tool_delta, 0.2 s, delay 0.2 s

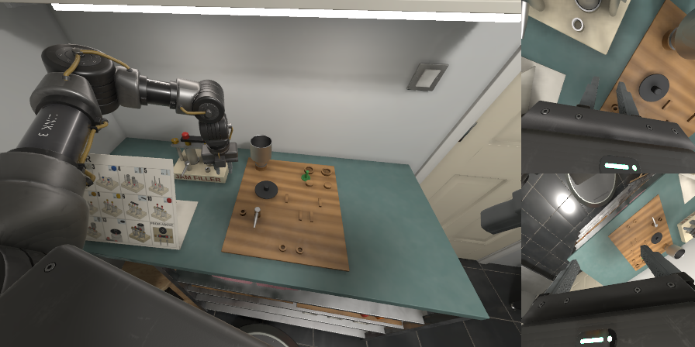R 249 155 55, -10 98 16, -83 -18 53, 110. L -132 513 506, -2 99 17, 99 0 12, 33. Base. Head 21 46. Camera 643, 0 72 69, 100 0 0

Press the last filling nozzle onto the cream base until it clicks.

R500500500 L418564509499500502500 B500500500 E499500
